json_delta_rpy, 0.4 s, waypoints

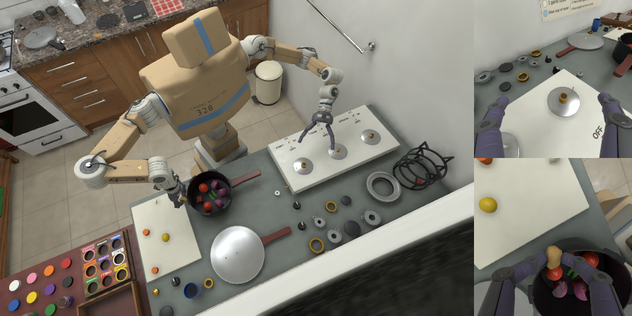R 278 -361 934, 0 -1 -100, -68 73 -1, 18, tips 0 -17 146, 0 18 146. L 473 271 984, 49 -69 -53, -82 -58 0, 126, tips 0 75 146, 0 -74 147. Base. Camera 757 -307 1970, -41 22 -88, 61 79 -8

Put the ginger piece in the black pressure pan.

{"right": {"position": {"x": 7.7, "y": 57.4, "z": -35.5}, "rotation": {"roll": 0.4, "pitch": 0.0, "yaw": 21.8}, "grip": 0.02, "thumb": {"thumb_x": 0.0, "thumb_y": 3.5, "thumb_z": -1.5}, "index": {"index_x": 0.0, "index_y": -5.5, "index_z": -2.0}}, "left": {"position": {"x": 0.0, "y": 0.5, "z": 0.4}, "index": {"index_x": 0.0, "index_y": -0.1, "index_z": -0.1}}}
